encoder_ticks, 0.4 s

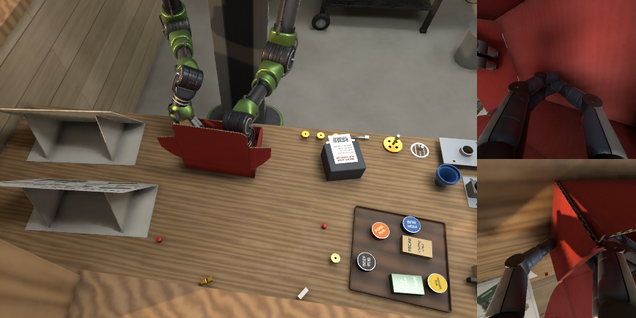R joints -19 -12 117 -33 -87 -64, 479 -135 36, 50 26 -83, -7 96 26, 15, tips 0 -8 144, 12 26 146, -12 23 146. L joints -20 18 83 -10 -98 -92, 540 -1 16, -13 -49 -86, 32 80 -50, 0, tips 0 0 143, 12 -5 146, -12 -6 146. Torso joints 677. Base. Camera 1144 141 1057, -50 -8 -86, -8 100 -4
1833,1910,3384,1677,1056,1320,15,0,-8,144,12,26,146,-12,23,146,1822,2254,2992,1938,934,1006,0,0,0,143,12,-5,146,-12,-6,146,677,0,0,2048

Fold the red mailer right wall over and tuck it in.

1834,1910,3386,1678,1056,1318,0,0,13,132,12,10,142,-12,5,140,1818,2251,2983,1933,948,1012,0,0,0,143,12,2,145,-12,-1,144,676,0,0,2048
